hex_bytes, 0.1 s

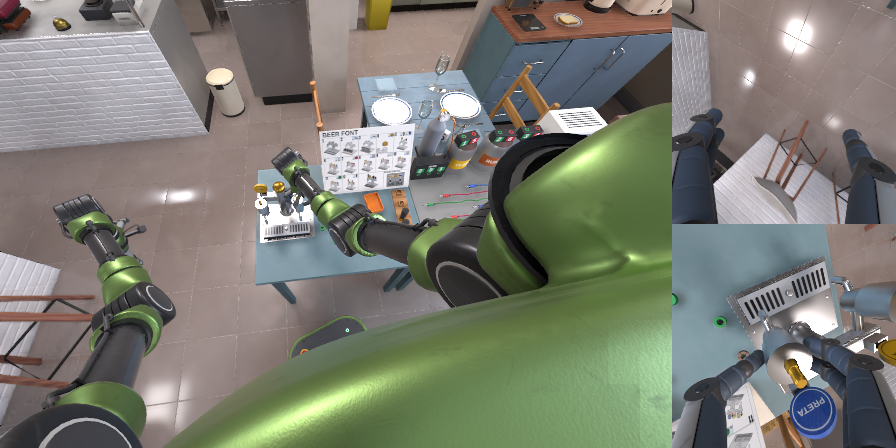R -149 853 533, -27 96 6, -95 -28 17, 40, tips 0 -28 145, 12 29 146, -12 29 147. L -687 772 322, -35 88 33, 36 45 -82, 126, tips 0 75 145, 12 -74 147, -12 -74 147. Base. Head -27 63. Camera 1816, 0 89 45, 100 0 0

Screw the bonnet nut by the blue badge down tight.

80B8018017FA743A7ACD1800800800800800800800800800800800800800800800000800800800800800800800800800800800800800800
